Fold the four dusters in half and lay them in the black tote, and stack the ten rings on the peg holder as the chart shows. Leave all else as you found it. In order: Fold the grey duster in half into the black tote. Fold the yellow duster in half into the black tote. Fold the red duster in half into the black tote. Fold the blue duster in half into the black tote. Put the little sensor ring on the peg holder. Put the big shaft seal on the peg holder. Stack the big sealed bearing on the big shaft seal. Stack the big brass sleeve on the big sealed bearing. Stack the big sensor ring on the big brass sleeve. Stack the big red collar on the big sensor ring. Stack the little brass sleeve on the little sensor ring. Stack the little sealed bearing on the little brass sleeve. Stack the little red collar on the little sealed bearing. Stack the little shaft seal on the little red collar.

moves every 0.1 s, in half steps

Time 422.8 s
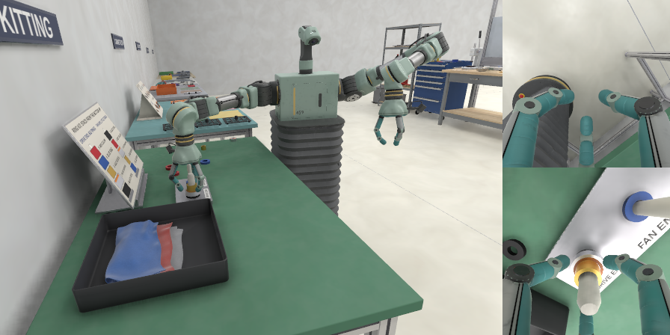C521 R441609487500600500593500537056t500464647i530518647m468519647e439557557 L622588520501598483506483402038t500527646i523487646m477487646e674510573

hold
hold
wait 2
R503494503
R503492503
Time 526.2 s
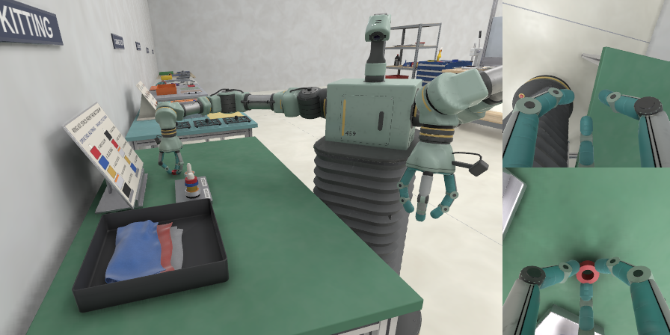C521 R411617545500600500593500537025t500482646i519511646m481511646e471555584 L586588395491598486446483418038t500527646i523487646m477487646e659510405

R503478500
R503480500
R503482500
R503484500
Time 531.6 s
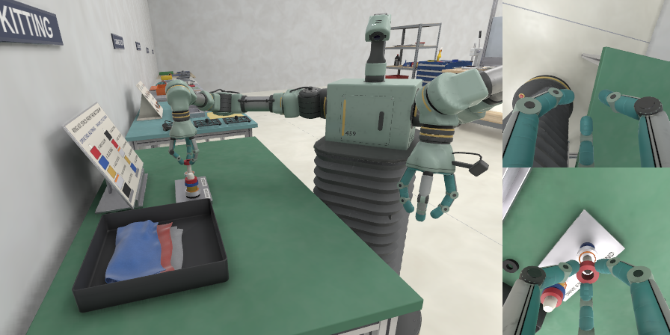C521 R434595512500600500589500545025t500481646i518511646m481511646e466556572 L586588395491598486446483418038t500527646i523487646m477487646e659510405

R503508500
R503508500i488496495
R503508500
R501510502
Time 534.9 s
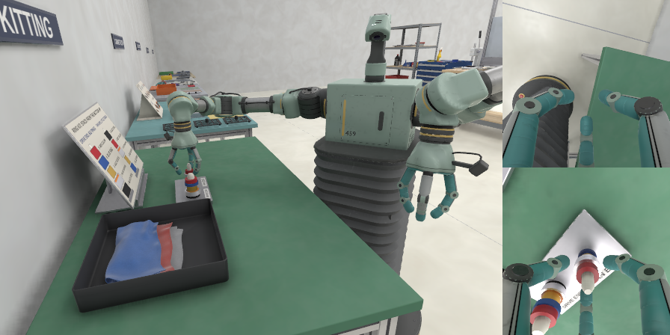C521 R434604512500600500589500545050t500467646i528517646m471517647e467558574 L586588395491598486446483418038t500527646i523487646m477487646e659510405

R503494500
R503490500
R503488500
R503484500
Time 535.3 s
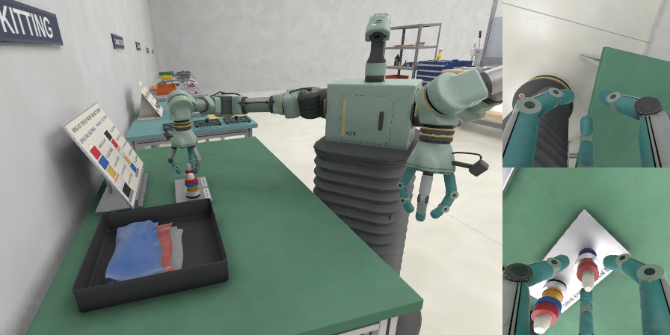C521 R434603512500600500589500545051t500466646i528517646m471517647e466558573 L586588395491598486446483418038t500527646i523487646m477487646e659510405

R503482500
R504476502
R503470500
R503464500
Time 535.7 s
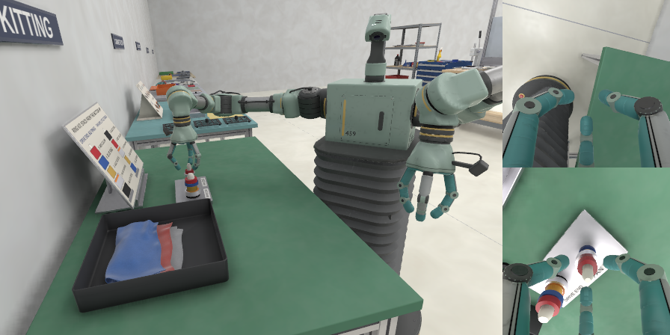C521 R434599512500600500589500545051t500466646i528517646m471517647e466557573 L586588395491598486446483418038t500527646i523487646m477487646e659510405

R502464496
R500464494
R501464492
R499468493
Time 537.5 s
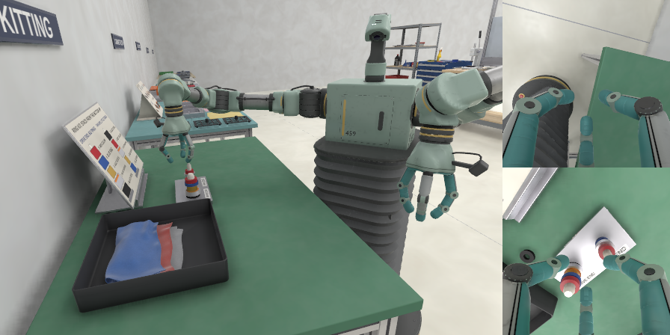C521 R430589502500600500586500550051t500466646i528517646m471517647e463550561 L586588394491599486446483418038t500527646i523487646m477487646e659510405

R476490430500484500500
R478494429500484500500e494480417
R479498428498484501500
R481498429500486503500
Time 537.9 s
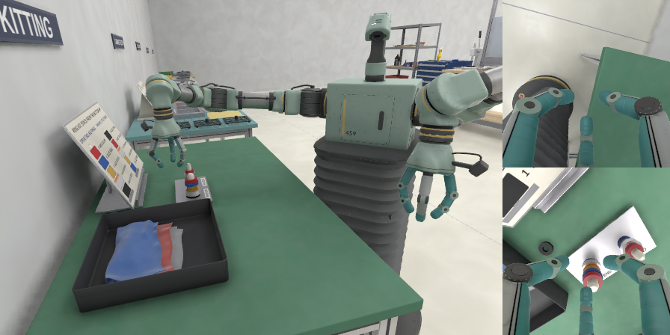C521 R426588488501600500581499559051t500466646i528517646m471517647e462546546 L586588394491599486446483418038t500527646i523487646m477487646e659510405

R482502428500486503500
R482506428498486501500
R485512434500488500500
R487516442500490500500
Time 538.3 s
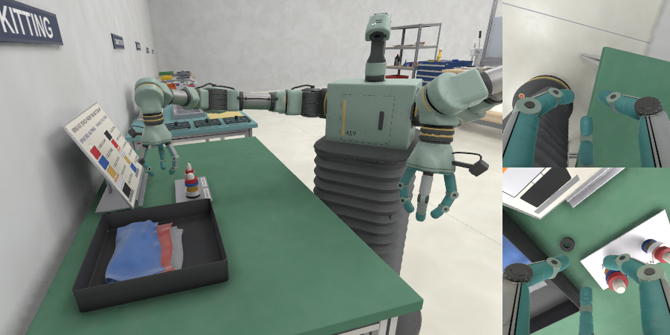C521 R422590475500600500575499566051t500466646i528517646m471517647e463545531 L586588394491598486446483418038t500527646i523487646m477487646e659510405

R490520453500492503500
R491524463500494503500
R495528473498496501500
R497530481
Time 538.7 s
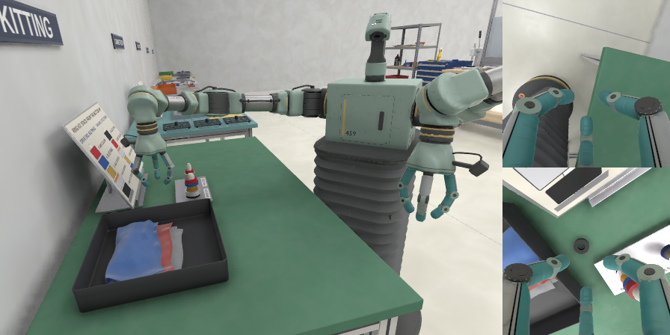C521 R419595467500600501572499569051t500466646i528517646m471517647e465546520 L586588394490598486446483418038t500527646i523487646m477487646e659510405

R499532490
R500530494
R502530499
R503528500
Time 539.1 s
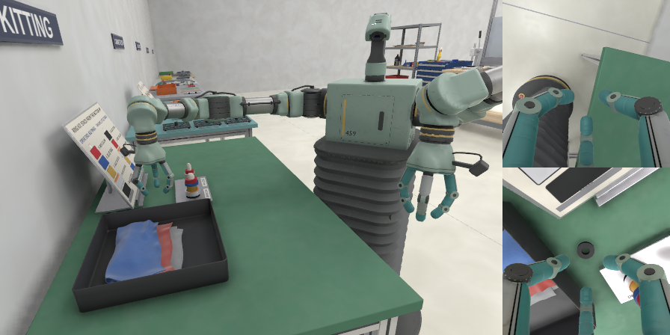C521 R419601465500600500572500569051t500466646i528517646m471517647e465550518 L586588394490598486446483418038t500527646i523487646m477487646e659510405

R503526503
R503526503
R503522503
R504520502
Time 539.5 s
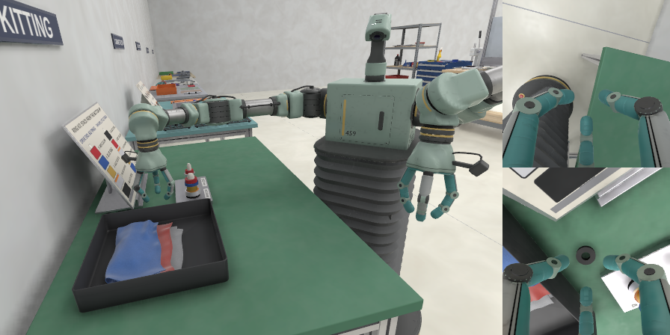C521 R419607465500600500572500569051t500466646i528517646m471517647e465553519 L586588394490598486446483418038t500527646i523487646m477487646e659510405

R504512502
R504510502
hold
hold
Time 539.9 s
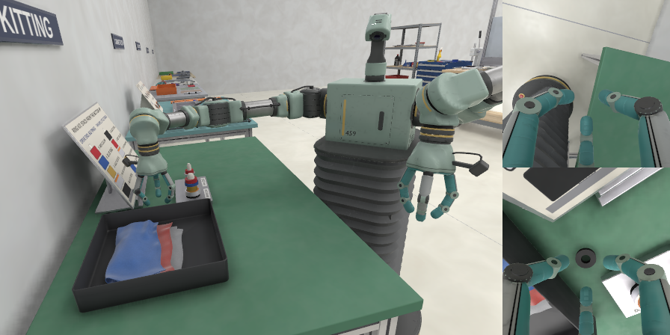C521 R419609465500600500572500569051t500466646i528517646m471517647e465555519 L586588394490598486446483418038t500527646i523487646m477487646e659510405

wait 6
R504498502
R504502502
R504506502
R504510502
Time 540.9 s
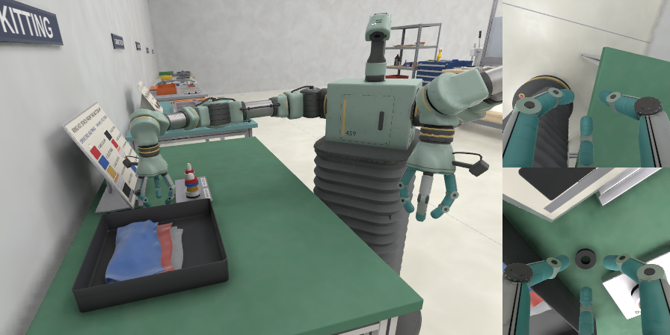C521 R419610465500600500572500569051t500466646i528517646m471517647e465555519 L586588394490598486446483418038t500527646i523487646m477487646e659510405

R503514500
R503518500
R503520500
R503518500
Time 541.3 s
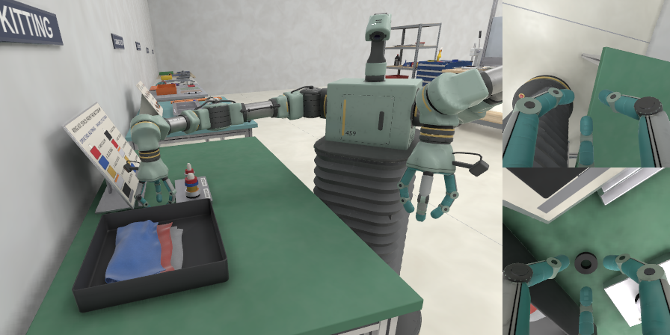C521 R419614465500600500572500569051t500466646i528517646m471517647e465557519 L586588394490598486446483418038t500527646i523487646m477487646e659510405

R503516500
R503514500
R503512500
R503510500
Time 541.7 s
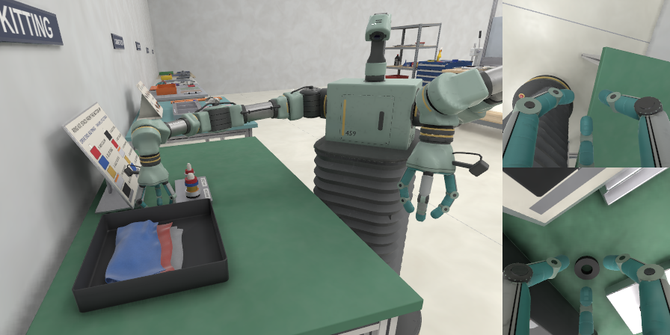C521 R419617465500600500572500569051t500466646i528517646m471517647e465559518 L586588394490598486446483418038t500527646i523487646m477487646e659510405

R503508500
R504504502
R504502502
R503502503
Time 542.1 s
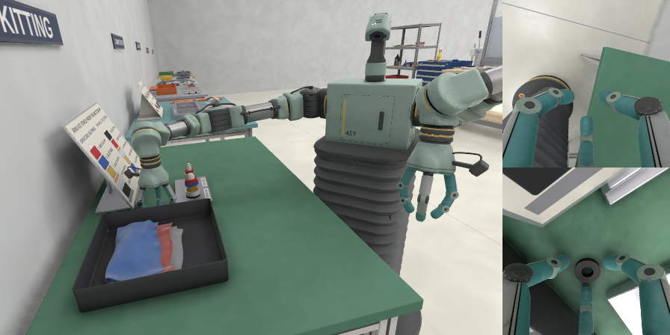C521 R419619465500600500572500569051t500466646i528517646m471517647e465560518 L586588394490598486446483418038t500527646i523487646m477487646e659510405

hold
R504500502
hold
hold
Rm499500500
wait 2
Rt500504500i497497500m504498500
hold
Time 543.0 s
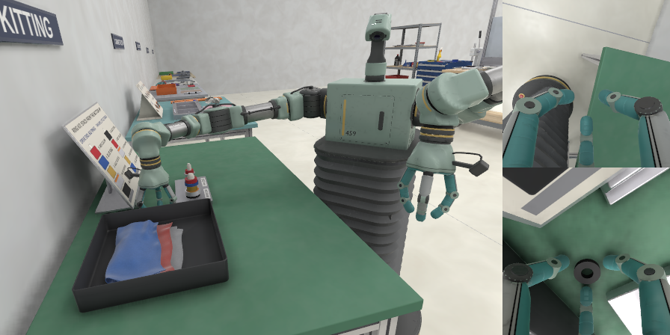C521 R419619465500600500572500569049t500467646i528517646m472516646e465560518 L586588394490598486446483418038t500527646i523487646m477487646e659510405

Rt500504500i497498500
Rt500504500i496498500m504498500
Rt500504500m504498500
Rt500504500i497498500m504497500
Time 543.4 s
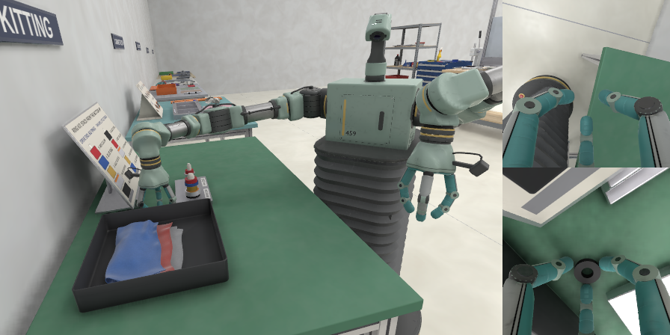C521 R419619465500600500572500569039t500473646i524514646m476514646e465560518 L586588394490598486446483418038t500527646i523487646m477487646e659510405

Rt500504500i496498500m504497500
Rt500504500m504497500
Rt500504500i496498500m504497500
Rt500499500i499500500m501499499
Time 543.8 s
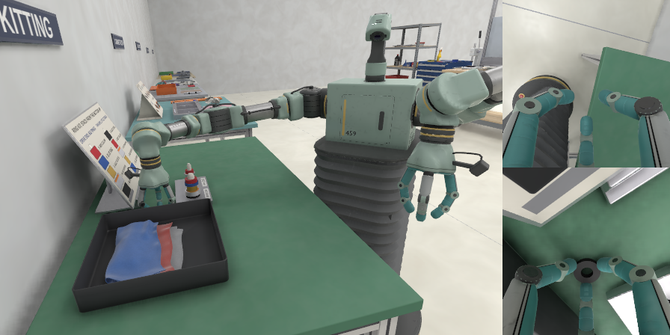C521 R419619465500600500572500569033t500477647i521512647m478513647e465560518 L586588394490598486446483418038t500527646i523487646m477487646e659510405

Rt500503499i495497498m506497498
Rt500506498i491495496m510494496
Rt500507497i491494496m511494496
hold
Ri491495496
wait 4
R503496503
R503492503
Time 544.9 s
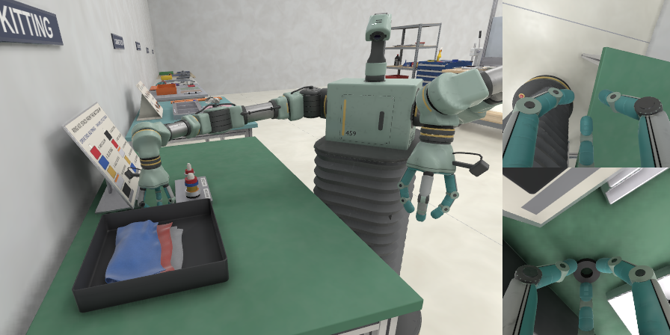C521 R419619465500600500572500569030t500478646i520512646m479512647e465560518 L586588394490598486446483418038t500527646i523487646m477487646e659510405

R501490502
R503486500
R504484502
R504482502
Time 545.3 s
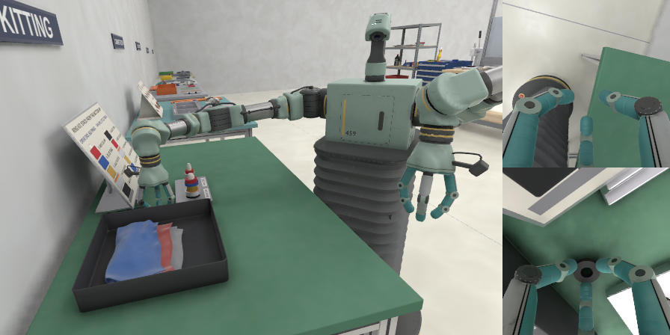C521 R418618465500600500572500569030t500478646i520512646m479512647e465559518 L586588394491598486446483418038t500527646i523487646m477487646e659510405

R504482502
R504484502
R504486502
R503488503
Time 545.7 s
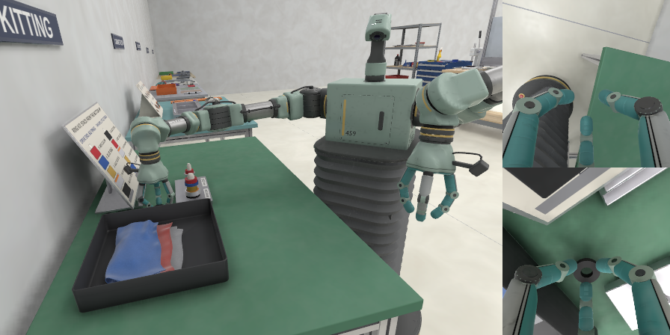C521 R418615465500600500572500569030t500478646i520512646m479512647e465558518 L586588394490598486446483418038t500527646i523487646m477487646e659510405

R504490502
hold
hold
hold
R503490503
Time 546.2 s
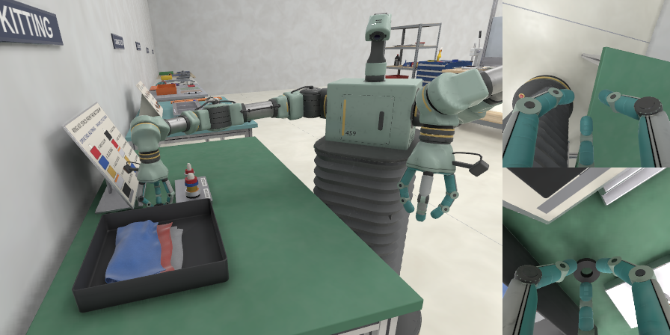C521 R419615465500600500572500569030t500478646i520512646m479512647e465557518 L586588394490598486446483418038t500527646i523487646m477487646e659510405

R503484503
R503476503
R504470502
R505462503
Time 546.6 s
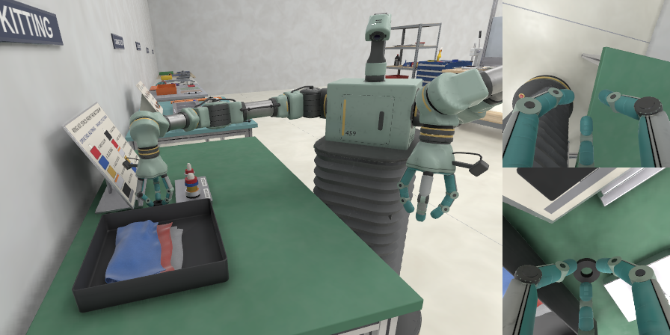C521 R419611465500600500572500569030t500478646i520512646m479512647e465556519 L586588394491598486446483418038t500527646i523487646m477487646e659510405

R504458505
R504454505
R505452506
R507452508
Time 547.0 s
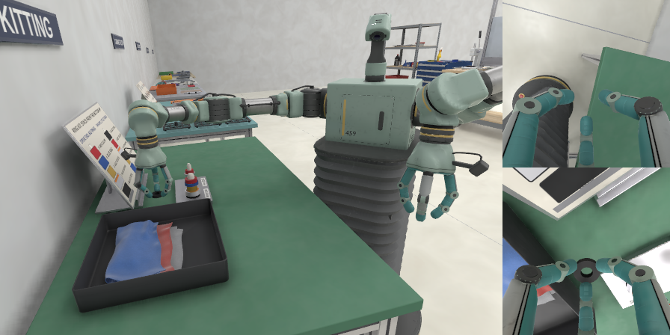C521 R419603465500600500572500569030t500478646i520511646m479512647e465551519 L586588394490598486446483418038t500527646i523487646m477487646e659510405

R506454510500502500500
R507458515
R510460518500504500500
R513462524500504500500
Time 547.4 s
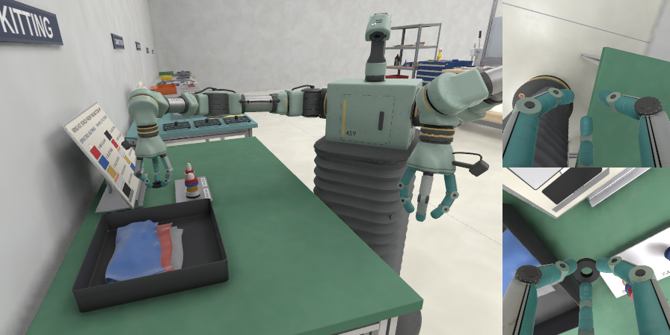C521 R420595468500600500574500568030t500478646i520511646m479512647e464547522 L586588394490598486446483418038t500527646i523487646m477487646e659510405

R514462528500504500500
R515466535500506500500
R514470538500506500500
R516476542500506500500e493500538
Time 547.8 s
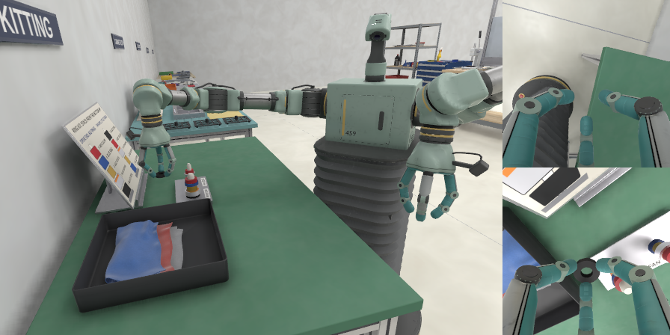C521 R422590474500600500576500565030t500478646i520511646m479512647e463544530 L586588394490598486446483418038t500527646i523487646m477487646e659510405

R517480547502506499500e494504539
R519486552502506499500
R520490557500506500500
R522492558500506500500
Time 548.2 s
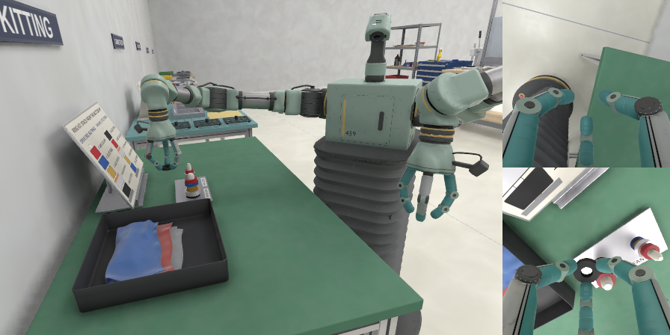C521 R425588484499600500578500562030t500478646i520511646m479512647e462545540 L586588394491599486446483418038t500527646i523487646m477487646e659510405

R520492559500506500500
R522492558499508498500
R520494557499508498500
R520494554500508500500
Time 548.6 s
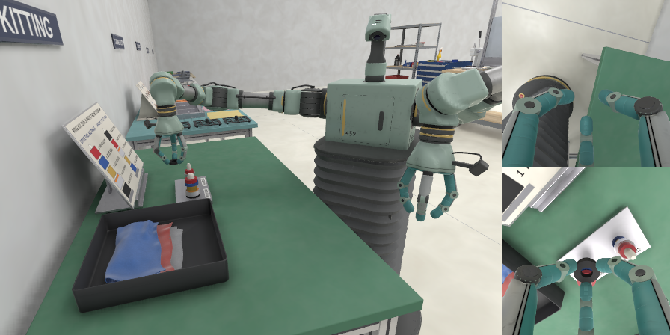C521 R428587494500600500581500558030t500478646i520511646m479512647e462546553 L586588395490598486446483418038t500527646i523487646m477487646e659510405

R522496553502506499500
R522498550502506499500
R524500548502506499500
R521500545500506500500
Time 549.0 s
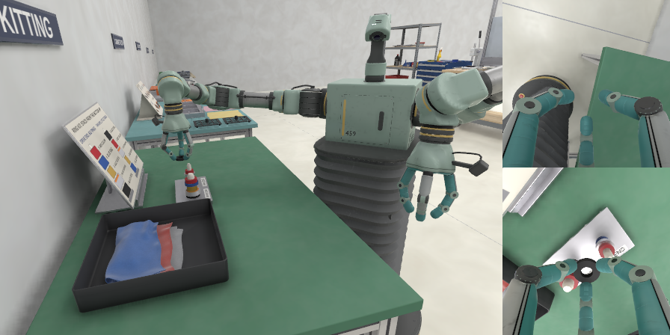C521 R432587503500600500584500555030t500478646i520511646m479512647e463547562 L586588395491598486446483418038t500527646i523487646m477487646e659510405

R519502540500506500500
R516504534m510496495
R515506529
R513506524500502500500
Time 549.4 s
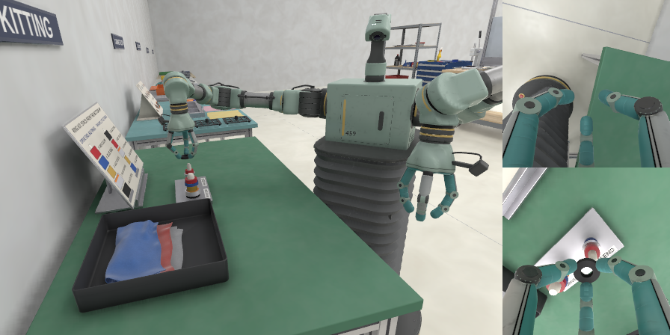C521 R434589510500600500585500553030t500478646i521511646m480512646e465549569 L586588395491598486446483418038t500527646i523487646m477487646e659510405

R509506516
R506506510
R504504507
R504500505
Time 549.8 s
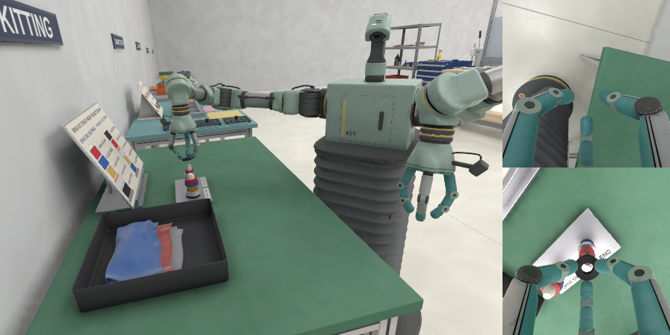C521 R435590512500600500585500552020t500481644i516509644m485510644e466550572 L586588395491598486446483418038t500527646i523487646m477487646e659510405

Rm507495497
Rt500502500i497498499
Rt500497503i504502504m494502505
Rt500499503i503502504m496502504
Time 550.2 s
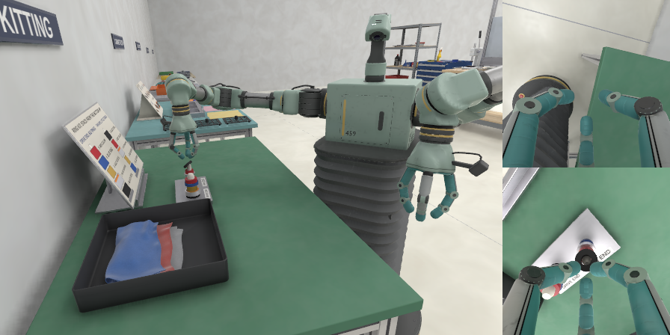C521 R435590512500600500585500552018t500482645i514508645m485508645e466550572 L586588395491598486446483418038t500527646i523487646m477487646e659510405

Rt500500502i501501503m498501503
Rt500504501i498499501m502499501
Rt500505500i496498500m503498500
Rt500505500i496498500m504498500
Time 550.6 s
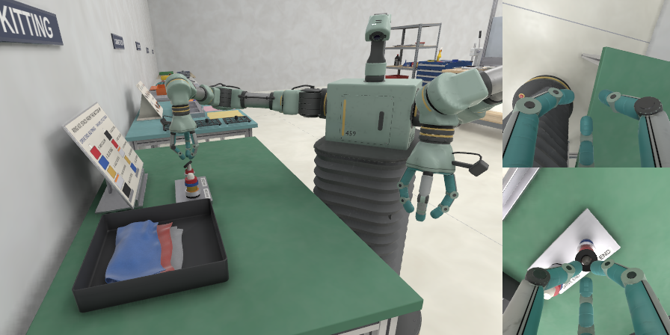C521 R435590512500600500585500552013t500486647i512507647m486508646e466550572 L586588395491598486446483418038t500527646i523487646m477487646e659510405

Rt500505500i496498500m504498500
Rt500505500i496498500m504498500
Rt500505500i496497500m504498500
Rt500505500i496497500m504497500
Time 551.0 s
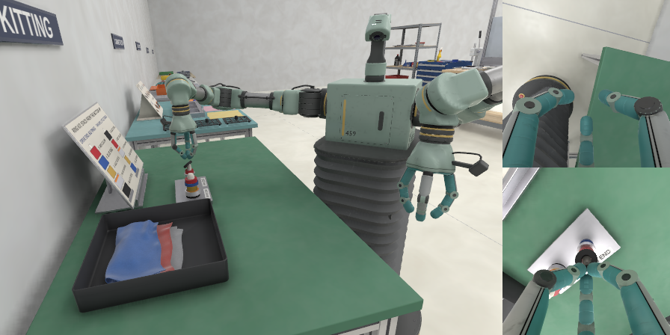C521 R435590512500600500585500552003t500492647i508505647m491505647e466550572 L586588395491598486446483418038t500527646i523487646m477487646e659510405

Rt500493500i505503500m496502500
Rt500490500i507504500m494504500
R501498502
R501498502500498500500i504502500
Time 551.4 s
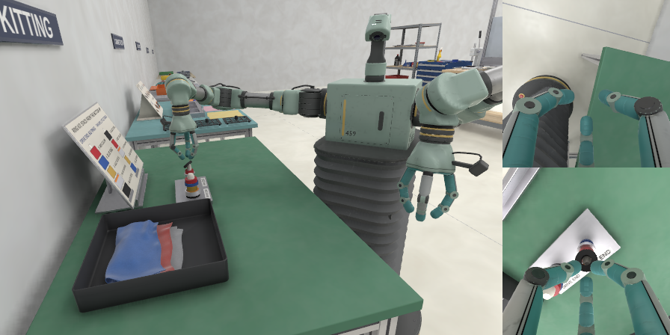C521 R435590512500600500585500552017t500483647i514508647m486508647e466550572 L586588395491598486446483418038t500527646i523487646m477487646e659510405

R500498503
R500496503500496500500m499500500
R497496503
R497498503
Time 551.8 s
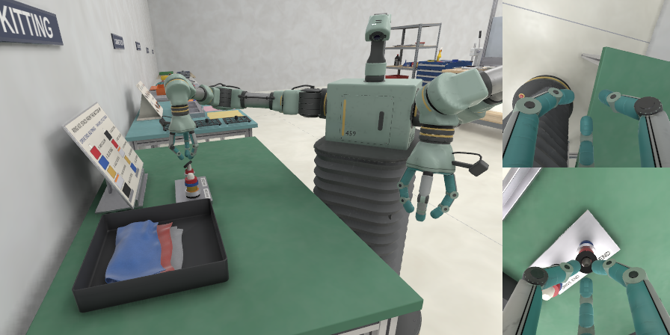C521 R434590512500600500584500554018t500483647i515508647m485509647e466550572 L586588395491598486446483418038t500527646i523487646m477487646e659510405

R500500503500498500500
R501502502
R501502502498498501500
R501502502
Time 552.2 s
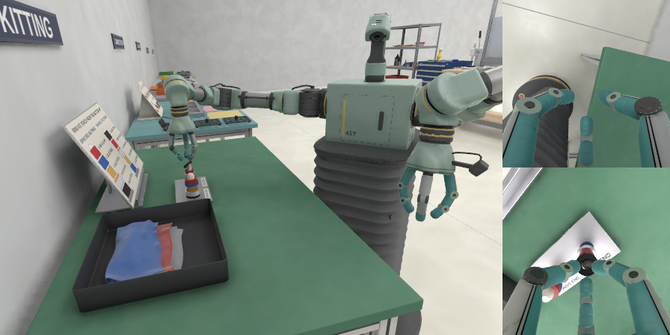C521 R433591512500600500583500555019t500483647i515508647m485509647e466550572 L586588394491598486446483418038t500527646i523487646m477487646e659510405

R504504502
R504504502
R504504502
R503504500
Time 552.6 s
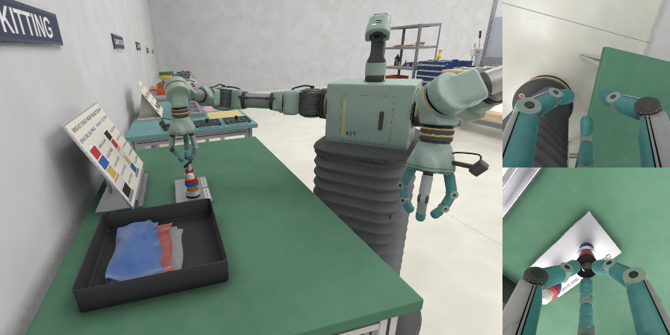C521 R434593512500600500583500555019t500483647i515508647m485509647e466550573 L586588395491598486446483418038t500527646i523487646m477487646e659510405

R504504499
R504504499
R506504500
R504504502
